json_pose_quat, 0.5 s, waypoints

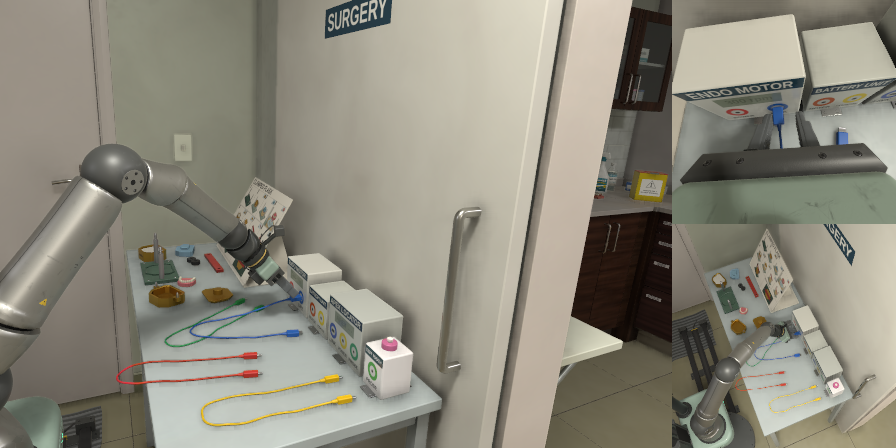R 662 263 76, 68 -4 -73, -6 -100 0, 33. Camera 232 -765 549, 46 85 -25, 88 -46 5
{"arm": {"position": [0.662, 0.263, 0.076], "rotation": [0.012, 0.930, -0.030, 0.365], "gripper": 0.033}}

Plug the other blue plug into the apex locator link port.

{"arm": {"position": [0.614, 0.177, 0.058], "rotation": [0.046, 0.926, -0.122, 0.353]}}
